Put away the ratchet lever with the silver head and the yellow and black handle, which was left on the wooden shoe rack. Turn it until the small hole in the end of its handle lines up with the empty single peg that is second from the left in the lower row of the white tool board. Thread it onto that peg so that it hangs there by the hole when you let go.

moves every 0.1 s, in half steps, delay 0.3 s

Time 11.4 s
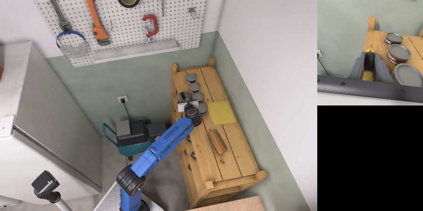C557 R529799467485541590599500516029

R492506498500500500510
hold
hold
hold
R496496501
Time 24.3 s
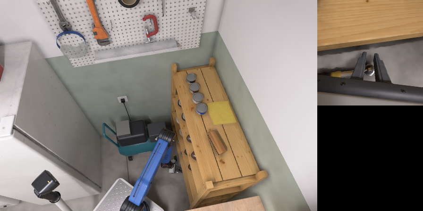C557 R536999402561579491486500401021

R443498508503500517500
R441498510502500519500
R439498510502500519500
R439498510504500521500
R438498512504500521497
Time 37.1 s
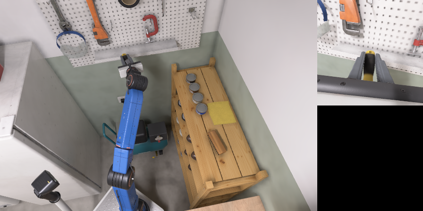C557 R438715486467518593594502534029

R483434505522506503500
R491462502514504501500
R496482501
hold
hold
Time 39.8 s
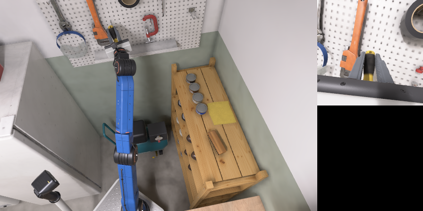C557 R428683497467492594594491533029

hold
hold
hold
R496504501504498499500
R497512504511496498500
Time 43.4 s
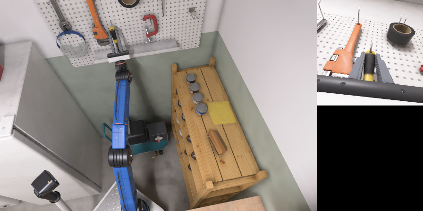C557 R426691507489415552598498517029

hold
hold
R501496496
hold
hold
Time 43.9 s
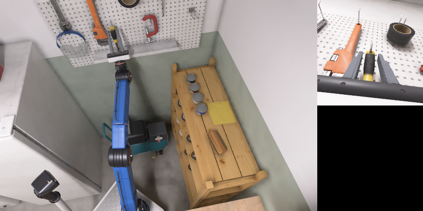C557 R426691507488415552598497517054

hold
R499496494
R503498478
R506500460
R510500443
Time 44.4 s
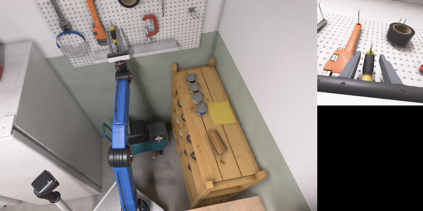C557 R426691507488415552598497517054

R510502433
R513506419
R514510413
R514510415
R511510429
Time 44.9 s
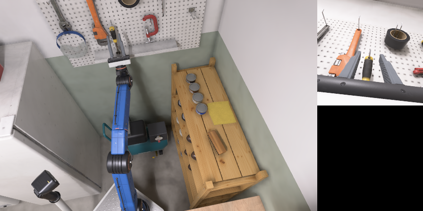C557 R428693494488415552598497517054

R509506447
R505502464
R502500482
hold
hold
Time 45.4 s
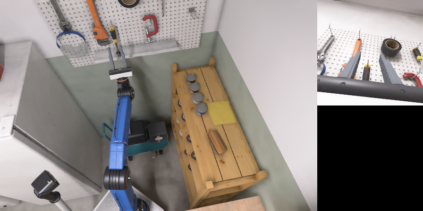C557 R431696476488415552598497517054

hold
hold
hold
R496496499
hold
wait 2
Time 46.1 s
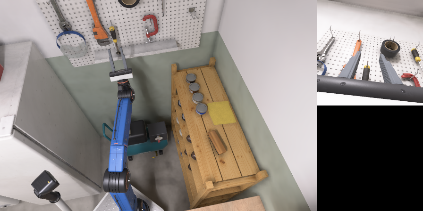C557 R432696475488415552598497517054

hold
hold
hold
hold
hold
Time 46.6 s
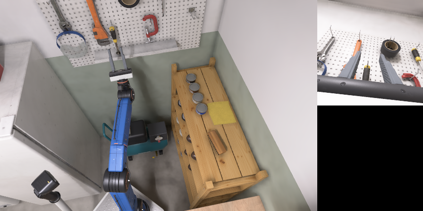C557 R431696475488415552598497517054

hold
hold
hold
hold
hold
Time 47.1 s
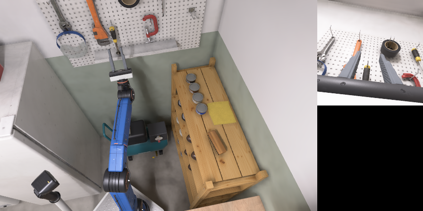C557 R431696475488415552598497517054

done
